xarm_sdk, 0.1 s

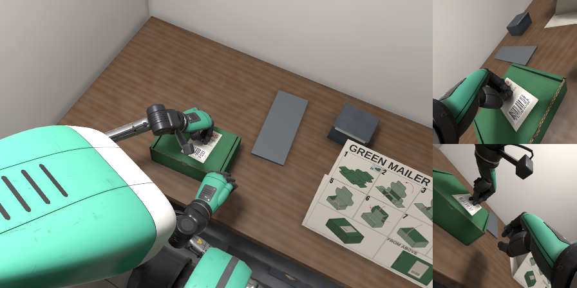R 371 -81 130, 54 -21 -81, 84 12 53, 4, tips 15 33 124, 16 60 125, 6 44 74, -10 40 66, -21 39 59. L 497 45 94, 10 -6 -99, -88 46 -12, 0, tips 17 -55 117, 26 -47 124, 5 -44 121, -10 -42 58, -22 -41 53. Base. Camera -80 -235 1124, 48 20 -85, 45 -89 5
right.set_servo_cartesian([370.9, -81.4, 130.3, 147.0, 13.9, 89.3])
right.set_gripper_position(33)
right.move_thumb(15.1, 33.3, 124.2)
right.move_index(15.5, 60.5, 125.0)
right.move_middle(6.5, 43.6, 74.2)
right.move_ring(-9.7, 40.3, 65.8)
right.move_little(-21.1, 39.3, 59.4)
left.set_servo_cartesian([496.8, 44.7, 93.6, -173.3, -0.5, -117.8])
left.set_gripper_position(0)
left.move_thumb(16.5, -54.7, 116.8)
left.move_index(26.0, -47.4, 124.0)
left.move_middle(4.8, -43.7, 121.4)
left.move_ring(-10.0, -42.2, 58.1)
left.move_little(-21.8, -41.0, 52.8)
base.move(0.0, 0.0, 0.0)

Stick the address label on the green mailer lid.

right.set_servo_cartesian([370.9, -81.1, 130.4, 147.0, 13.9, 89.3])
right.set_gripper_position(36)
right.move_thumb(15.2, 33.3, 124.1)
right.move_index(15.2, 59.7, 124.9)
right.move_middle(6.5, 43.7, 74.3)
right.move_ring(-9.8, 40.3, 65.6)
right.move_little(-20.8, 39.3, 59.3)
left.set_servo_cartesian([479.9, 47.1, 84.3, -174.4, -0.3, -117.8])
left.move_thumb(14.1, -42.9, 121.4)
left.move_index(24.4, -49.6, 125.2)
left.move_middle(5.0, -49.3, 125.0)
left.move_ring(-10.0, -42.9, 55.6)
left.move_little(-21.8, -41.7, 51.0)
base.move(0.0, 0.1, 0.0)
